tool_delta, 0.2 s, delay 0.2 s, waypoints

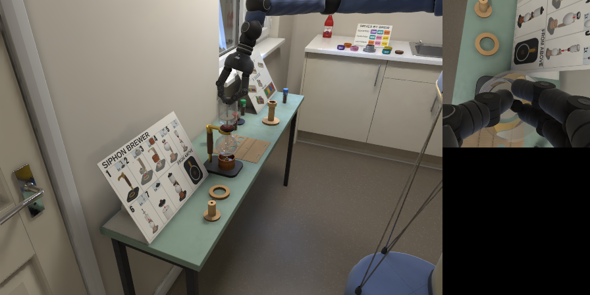R 24 454 1149, -33 90 -27, -90 -21 37, 1, tips 0 -15 176, 15 4 175, -15 13 178. Base. Camera 775, 0 50 86, 100 0 0

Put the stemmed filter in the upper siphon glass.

R499499505503501500499t500507497i500500500m500490496 B499500500
